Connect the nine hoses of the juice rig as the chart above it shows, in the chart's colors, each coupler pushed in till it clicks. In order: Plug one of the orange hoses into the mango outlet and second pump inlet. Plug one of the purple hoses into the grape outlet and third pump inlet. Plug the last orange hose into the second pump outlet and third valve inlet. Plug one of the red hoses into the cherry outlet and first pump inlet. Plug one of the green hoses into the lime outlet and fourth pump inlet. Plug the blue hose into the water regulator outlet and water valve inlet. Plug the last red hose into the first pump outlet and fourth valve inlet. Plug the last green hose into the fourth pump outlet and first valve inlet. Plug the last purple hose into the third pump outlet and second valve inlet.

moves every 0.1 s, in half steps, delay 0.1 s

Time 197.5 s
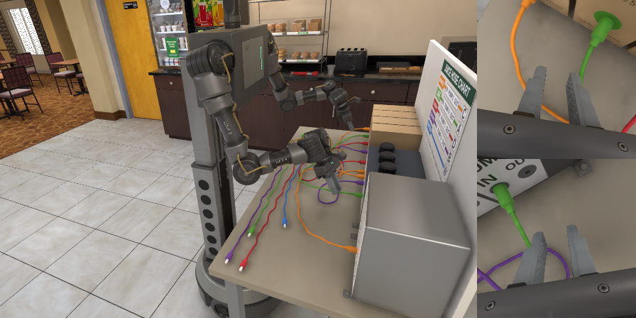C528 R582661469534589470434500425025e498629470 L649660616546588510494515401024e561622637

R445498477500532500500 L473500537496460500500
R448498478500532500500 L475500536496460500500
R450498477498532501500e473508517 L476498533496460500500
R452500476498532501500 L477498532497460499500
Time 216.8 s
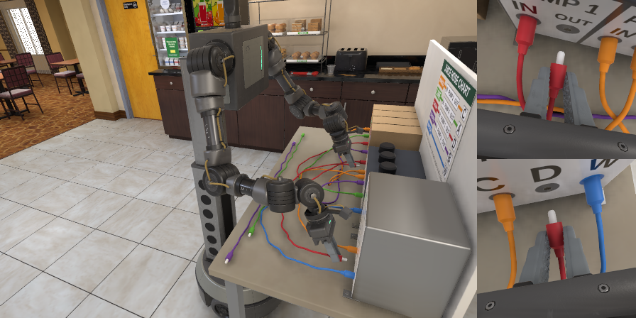C528 R561668397536588469459485410017e477627450 L620667527542589481459500409017e576620606

R500500500
R505500498 L508500498
R516500493 L519500493
R524498489 L525500488
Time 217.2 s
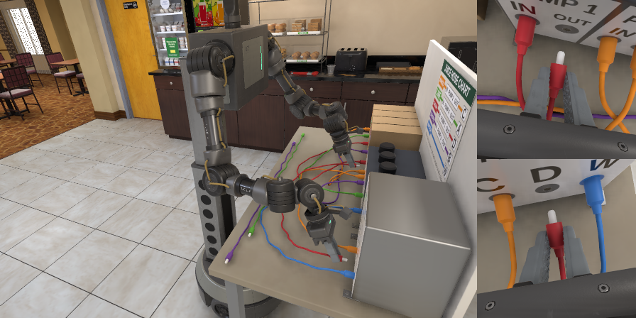C528 R561668397536588469459485410017e477627450 L620667527542589481458500409017e576620605

R526500486 L528498485498500501500
R528500485 L529500487
R531500486 L533498485
R535498484499500498500 L535500484500500500500
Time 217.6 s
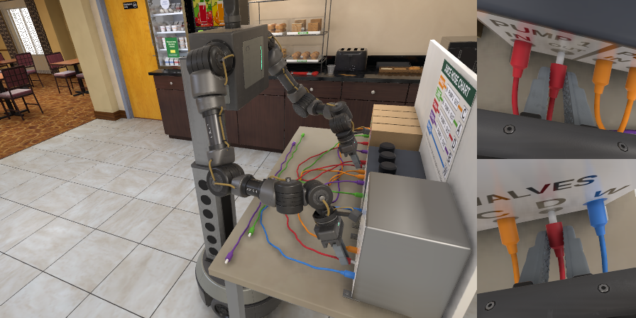C528 R567668394536588469459485410017e481625447 L626667524541589481458500409017e580617603

R542500481 L543498483
R540500482 L540500482
R536500483 L535500484
R522500490 L522498490
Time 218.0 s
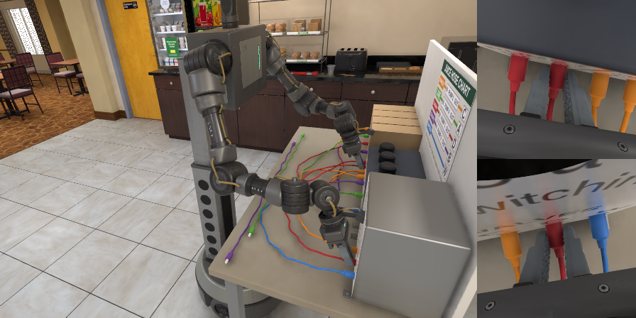C528 R569668393534589469459485410017e486623444 L628667523540590482458500409017e582615599

R505500497 L505498497e503498516
R498500501 L498498501
R496500502
L499498503
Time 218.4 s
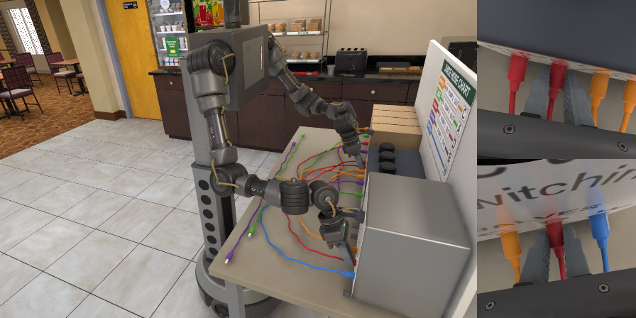C528 R569668393536588469459485410017e484624445 L628668523540590481458500409016e582616601

R501498502499500498500 L501498502
hold
hold
R501498502500500500510 L501498502500500500510
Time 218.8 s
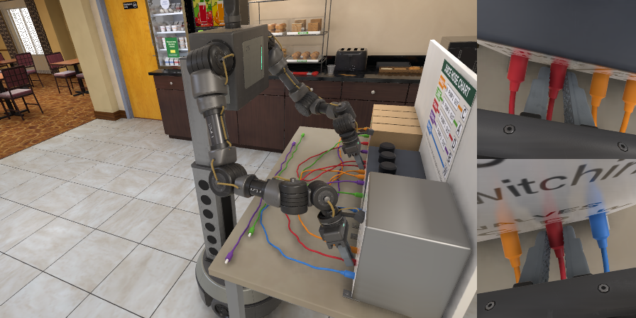C528 R569668393536588468459485410017e483624445 L628668523541589481458500409016e583615602

R500498500500500500508 L501498502500500500508
hold
hold
R499500503 L496498502
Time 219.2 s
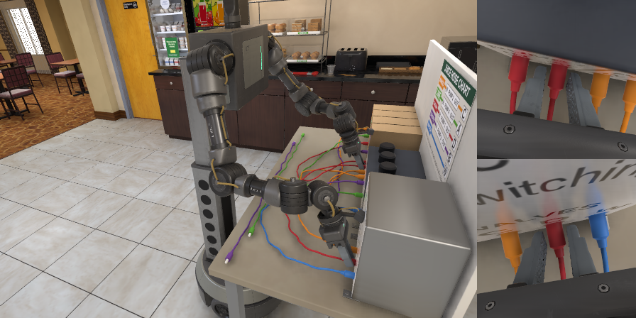C528 R569667393536588468459485410025e483624445 L629667523541589481458500409024e582615601

R495492504 L492490502
R491482509 L489482505500498500500
R479470516500504500500 L480472518500494500500
R465468525502510499500 L470468536500490500500
